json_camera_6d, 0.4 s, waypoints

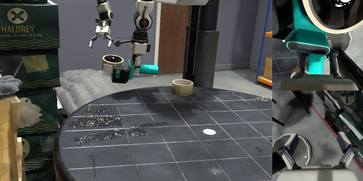R -200 -237 1703, -12 90 -41, -98 -2 22, 96. L -6 -87 1307, -15 87 48, -21 -50 84, 38. Camera 1149, 3 -95 -32
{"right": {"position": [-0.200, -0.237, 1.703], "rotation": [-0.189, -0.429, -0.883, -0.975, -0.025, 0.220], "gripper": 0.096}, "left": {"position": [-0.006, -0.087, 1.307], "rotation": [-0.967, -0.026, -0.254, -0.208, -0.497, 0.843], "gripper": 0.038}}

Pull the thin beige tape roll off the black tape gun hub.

{"right": {"position": [-0.163, -0.233, 1.702], "rotation": [0.032, -0.588, -0.808, -0.999, 0.016, -0.051], "gripper": 0.096}, "left": {"position": [-0.029, -0.104, 1.456], "rotation": [-0.971, -0.241, -0.005, 0.133, -0.553, 0.823], "gripper": 0.028}}
